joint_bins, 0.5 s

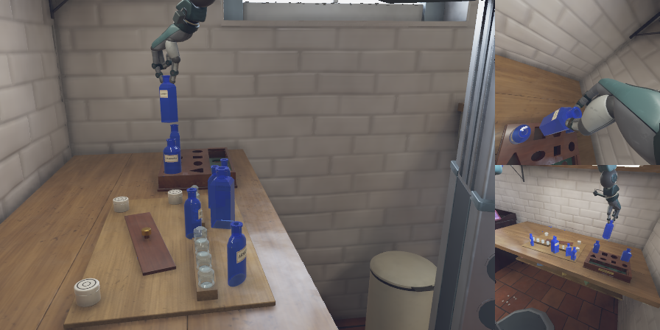R joints 15 56 96 -9 -2, 658 -143 1084, -1 -2 -100, 97 -22 -1, 8, tips 16 32 124, 16 65 125, 7 45 63. Torso joints 947. Camera 145 840 1159, 28 -92 -28, -96 -29 0

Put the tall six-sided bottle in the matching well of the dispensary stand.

146 175 67 142 128 0 128 128 128 128 128 128 128 128 128 128
